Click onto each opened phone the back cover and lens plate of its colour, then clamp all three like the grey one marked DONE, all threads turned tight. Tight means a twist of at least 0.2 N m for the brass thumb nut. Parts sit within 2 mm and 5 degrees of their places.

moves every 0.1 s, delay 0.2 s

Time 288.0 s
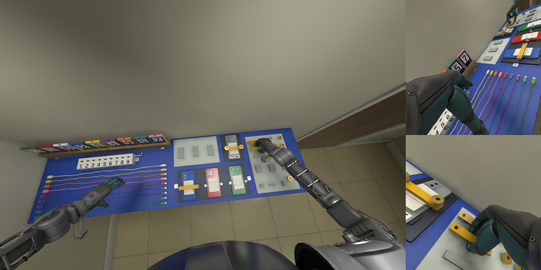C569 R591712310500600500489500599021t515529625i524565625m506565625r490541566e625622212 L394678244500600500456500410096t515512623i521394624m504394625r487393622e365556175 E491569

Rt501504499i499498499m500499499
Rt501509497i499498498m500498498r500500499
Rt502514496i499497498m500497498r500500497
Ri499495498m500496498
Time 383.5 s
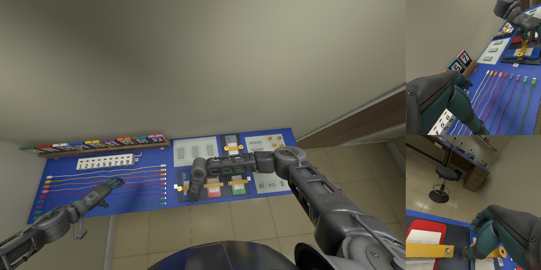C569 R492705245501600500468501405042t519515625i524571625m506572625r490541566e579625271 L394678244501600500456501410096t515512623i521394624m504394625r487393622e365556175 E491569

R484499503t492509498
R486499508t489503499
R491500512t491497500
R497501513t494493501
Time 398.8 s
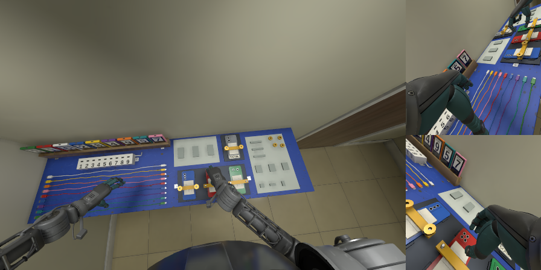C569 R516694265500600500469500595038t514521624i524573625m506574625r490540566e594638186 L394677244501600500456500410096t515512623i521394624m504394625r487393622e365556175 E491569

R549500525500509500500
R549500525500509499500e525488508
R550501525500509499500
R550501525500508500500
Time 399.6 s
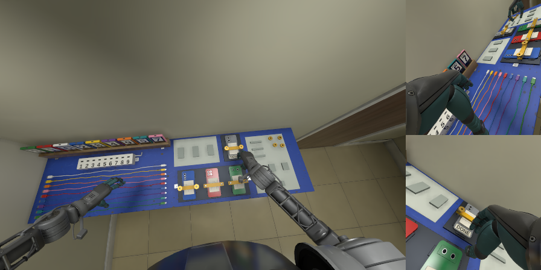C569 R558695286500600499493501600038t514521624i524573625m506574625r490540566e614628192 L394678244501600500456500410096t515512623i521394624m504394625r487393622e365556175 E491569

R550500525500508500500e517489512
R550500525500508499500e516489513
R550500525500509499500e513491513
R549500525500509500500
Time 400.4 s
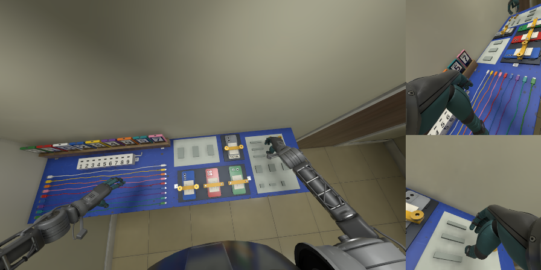C569 R600694307500600500519501598038t514521624i524573625m506574625r490540566e626620201 L394677244501600500456500410096t515512623i521394624m504394625r487393622e365556175 E491569

R537515518500507500500
R526526513500505500500
R514527508
R506521503e494507507
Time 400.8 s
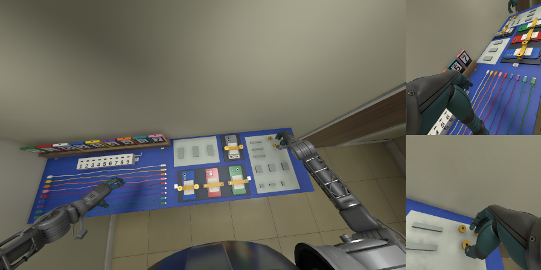C569 R617698316500600499529501596038t514521624i524573625m506574625r490540566e627619207 L394678244501600500456500410096t515512623i521394624m504394625r487393622e365556175 E491569

R502512500e497503503
Re499501501
hold
hold
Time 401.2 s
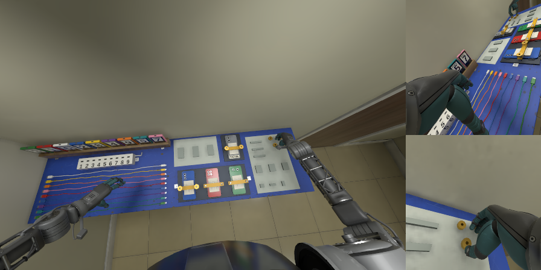C569 R620706317500600500530500595038t514521624i524573625m506574625r490540566e625622211 L394678244500600500456500410096t515512623i521394624m504394625r487393622e365556175 E491569

R500501500500503500500
R500503500500507500500
R500505499501510500500
R500506499501512499500
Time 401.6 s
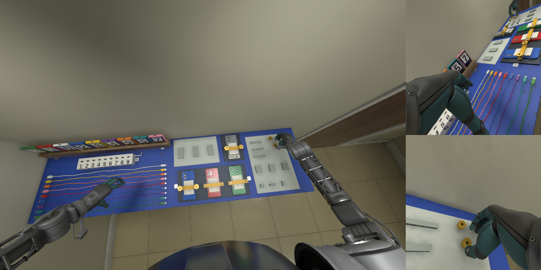C569 R620706317500600500533500595038t514521624i524573625m506574625r490540566e624623211 L394678244501600500456500410096t515512623i521394624m504394625r487393622e365556175 E491569

R501509499500511499500
R500512500500507500500
R501513500500503500500
R500511500
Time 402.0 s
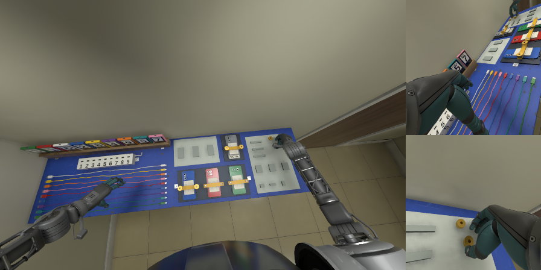C569 R620710317500600500547500588038t514521624i524573625m506574625r490540566e618629210 L394678244500600500456500410096t515512623i521394624m504394625r487393622e365556175 E491569

R500507500
hold
hold
Rt501505500i500497500m500495500
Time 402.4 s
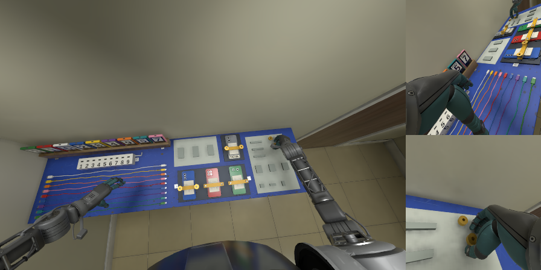C569 R620714317500600500548499588038t514521624i524573625m506574625r490540566e615631210 L394678244500600500456500410096t515512623i521394624m504394625r487393622e365556175 E491569

hold
hold
Rt500504500i500497500m500495500
Rm500495500
Rt500503500i500497500
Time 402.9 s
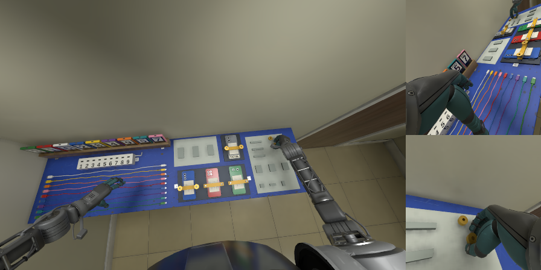C569 R620714317500600501548499588030t515525624i524570625m506569625r490540566e615632210 L394678244500600500456500410096t515512623i521394624m504394625r487393622e365556175 E491569

Rt500503500i500497501m500495500
Rt500499500m501500500
Ri500496500m500501500
Ri500494500
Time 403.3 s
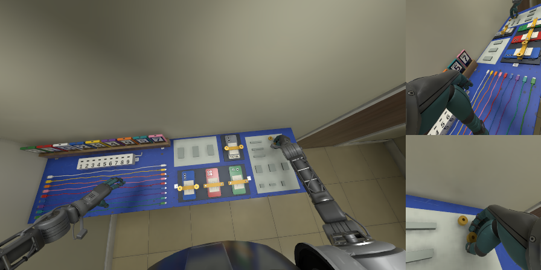C569 R620713317500600501548499588024t515527624i524567625m506565625r490540566e615631210 L394678244500600500456500410096t515512623i521394624m504394625r487393622e365556175 E491569

hold
Ri499495500
Rt500504499i499499499m500498499
Rt501509499i499498499m500496499r500500498
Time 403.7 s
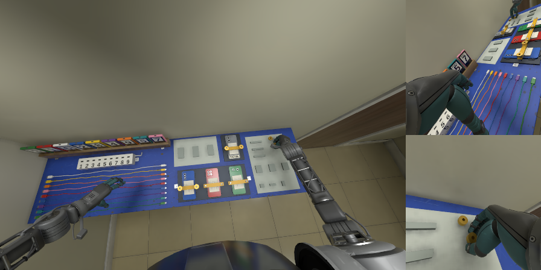C569 R620713317500600501548499588024t515525624i524562626m506566625r490540566e615631210 L394678244500600500456500410096t515512623i521394624m504394625r487393622e365556175 E491569

Rt501508499i500500499m500497499r500500497
Rt501506499i500497499
Rt501506499i499496499m500497499r500500497
Rt501507499i499495499m500496499r500500497
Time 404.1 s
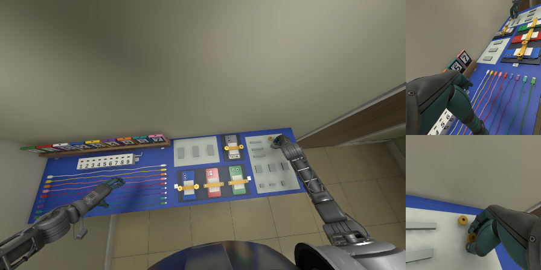C569 R620713317500600501548499588021t515527624i524562625m506564625r490540564e615631210 L394678244500600500456500410096t515512623i521394624m504394625r487393622e365556175 E491569

Rt501508498
R500499500t501509498i499494499m500495499r500501497
R500494500
R500487500
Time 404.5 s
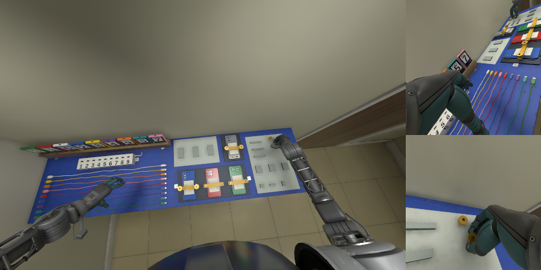C569 R620713317500600501548499588021t515528624i524562625m506564625r490540561e615631210 L394678244500600500456500410096t515512623i521394624m504394625r487393622e365556175 E491569

R499477499r500501498
R496470498500498500500
R490465495500495500500e518483490
R483465491500491500500t500510498m500495498r500501498
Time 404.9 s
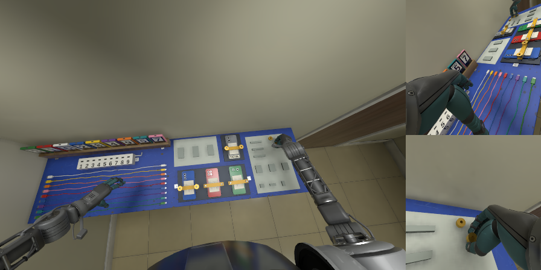C569 R620708317500600501548499588020t515528624i524562626m506564625r490542558e617630209 L394678244501600500456500410096t515512623i521394624m504394625r487393622e365556175 E491569

R474476486500486500500t500511497i499494498
R466491483499483500500t501513497i499493498m500494498
R462499481499481501500m500494497
R462500481500481501500
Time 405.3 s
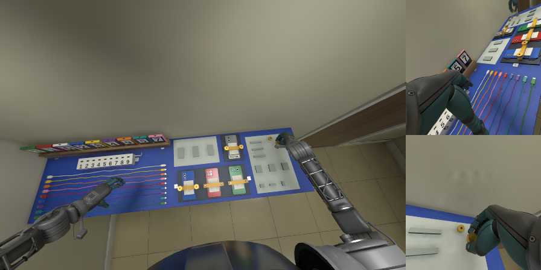C569 R613695313501600501536499593020t514528624i524562626m506563625r490543556e624623204 L394678244501600500456500410096t515512623i521394624m504394625r487393622e365556175 E491569

R463500480500481500500
R462500480500480500500t502511497i499495498m499495498
R462500481500480500500t502509498m499496499e512486503
R463500481500480501500
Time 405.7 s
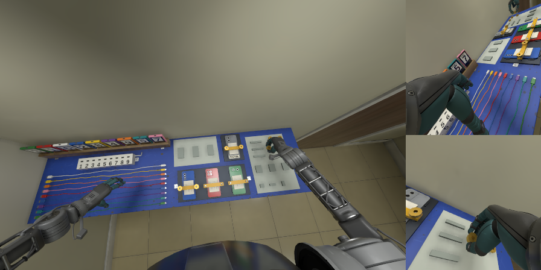C569 R597695305501600500510500600020t514528624i524561626m507563625r490543555e627618200 L394678244501600500456500410096t515512623i521394624m504394625r487393622e365556175 E491569

R462500481500480501500
R462500481500481501500m500495498
R462500481500481500500
R462499481500480500500
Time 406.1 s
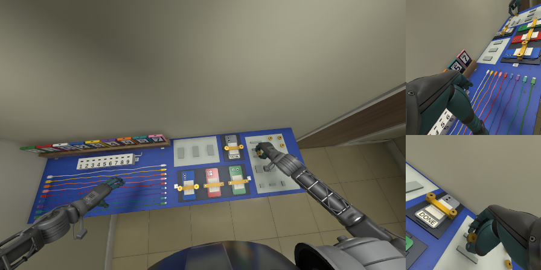C569 R581695297500600501480499598020t515528624i524562625m506563625r490543555e631613202 L394677244501600500456500410096t515512623i521394624m504394625r487393622e365556175 E491569

R462499481500480500500
R462500481499481501500
R462500481499481501500t500509498i499495499m500496499
R462500481500480500500t500510498
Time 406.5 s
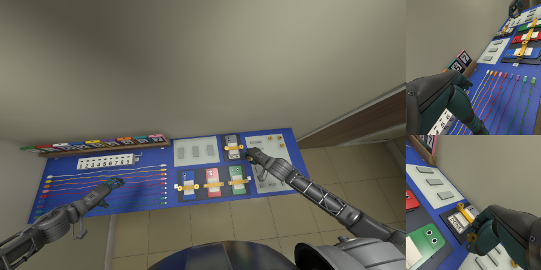C569 R565695289501600501453499588020t515528625i524561625m506563625r490543555e633611206 L394677244500600500456500410096t515512623i521394624m504394625r487393622e365556175 E491569

R462500481500480500500t500511497i499494498m500495498
R462500481500480501500t501513497m500494498
R462499481500481501500
R462499481500481500500i499494498m500494497
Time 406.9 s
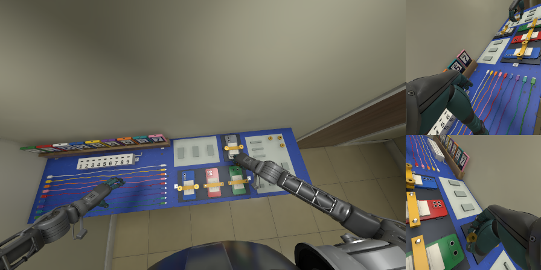C569 R549695281501600501430500572020t514528624i524562626m506563625r490543555e633613213 L394677244500600500456500410096t515512623i521394624m504394625r487393622e365556175 E491569

R461500480499480500500t502511497i499495498
R461500481499480500500t502509498i499495499m500495498
R462500481500480500500
R462499481500481501500m500496499
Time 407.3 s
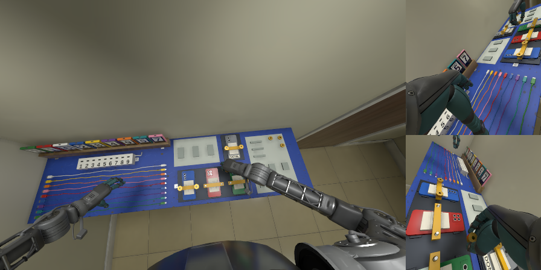C569 R532695273501600501413500549019t514528624i524561625m506563625r490543555e628619220 L394677244500600500456500410096t515512623i521394624m504394625r487393622e365556175 E491569

R462500481500481501500t501511497m500495498
R463500481500481500500t500509497m500496498
R465503482499482500500
R470508485499484500500
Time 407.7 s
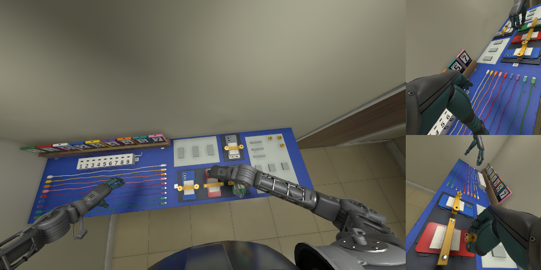C569 R516695265500600501403500523020t515528625i524562626m506563625r490543555e620626226 L394677244500600500456500410096t515512623i521394624m504394625r487393622e365556175 E491569

R480513490500489500500t501510498
R489514494500494500500
R496510497
hold
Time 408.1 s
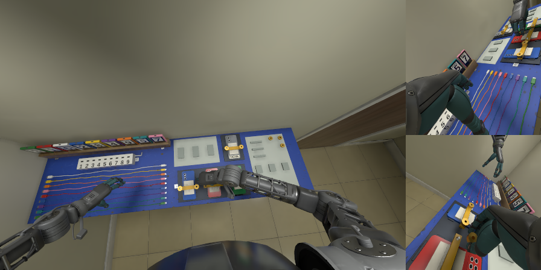C569 R504698259501600501400501500020t514528624i524561626m506563625r490543555e611633232 L394677244500600500456500410096t515512623i521394624m504394625r487393622e365556175 E491569

R500500500
hold
R500500499m500495498
R502502494t502512497i499494498m500494498
R503503490500500501500
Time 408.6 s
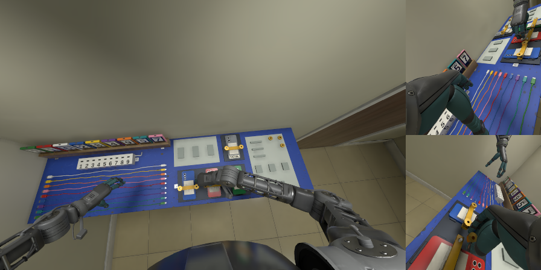C569 R503701258501600500400501498020t514528624i524561626m506564625r490543555e609634232 L394677244500600500456500410096t515512623i521394624m504394625r487393622e365556175 E491569

R504505489
R502506492
R501507495
R500506498
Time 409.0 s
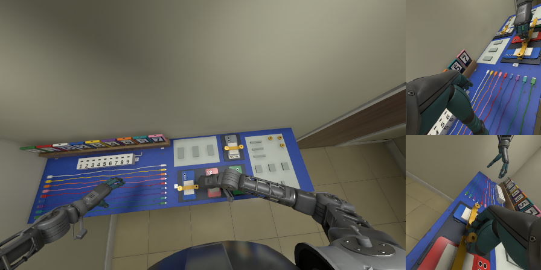C569 R504703254500600500400500498020t515528624i524561626m506563625r490543555e611633230 L394677244501600500456500410096t515512623i521394624m504394625r487393622e365556175 E491569

hold
hold
hold
R500499501499516500500
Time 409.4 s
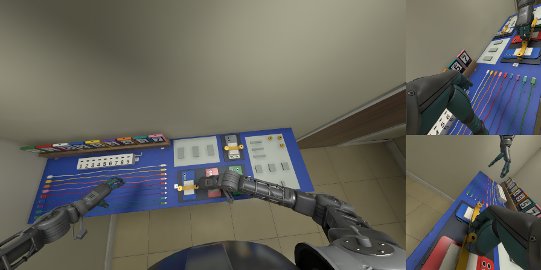C569 R504704253500600500400500498020t515528624i524561626m506563625r490543555e610633229 L394677244500600500456500410096t515512623i521394624m504394625r487393622e365556175 E491569

R499499502499533500500
R498499501500540500500t501511497m500496498e486511432
R498498502501541500500
R498498502501541500500t502513497m500495498
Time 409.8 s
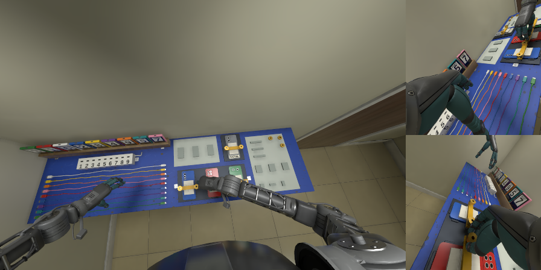C569 R504704254500600499404500528019t515528624i524561626m506563625r490543555e610635221 L394677244501600500456500410096t515512623i521394624m504394625r487393622e365556175 E491569

R499498502501535500500t501511498i499496499m500496499
R500498501501505500500t501504500i500499500m500499500
R500499500501472500500t501499500i500501500m500501500
R501499501501455500500t501497500i500504500m500503500
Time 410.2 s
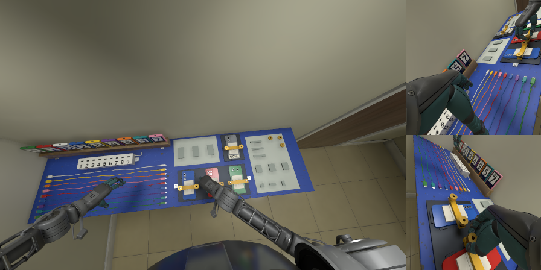C569 R504705253499600499429500571020t513527624i524561626m506563625r490543555e598638191 L394678244500600500456500410096t515512623i521394624m504394625r487393622e365556175 E491569

R502500500500451500500t500496500i500506500m500505500
R502500500500451500500t499494499i500510499m500507500r500498504
R503500502500451500500t500497500i500507500r500499505e502486573
R502501501499451500500t500499500r500500507
